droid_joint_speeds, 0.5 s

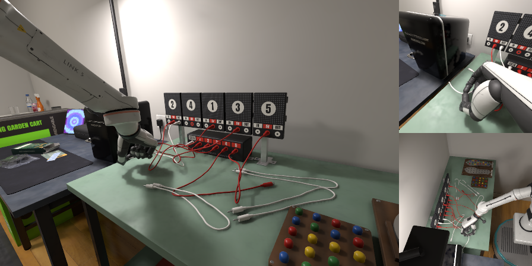R joints -8 10 119 -104 -33 135, 594 223 810, -11 46 -88, 96 27 1, 0, tips 24 57 154, 26 78 158, 9 62 101, -14 57 90, -30 56 82. Torso joints 328. Base. Camera 224 -402 1097, 77 58 -28, 59 -81 -6

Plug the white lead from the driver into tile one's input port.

[-0.04, 0.15, -0.17, -0.04, 0.04, 0.09, 1.00, 0.000, 0.003, -0.002, 0.001, -0.003, -0.001, 0.000, 0.000, -0.011, 0.000, 0.002, -0.008, -0.001, 0.003, -0.010, 0.000, 0.000, 0.000, 0.000]
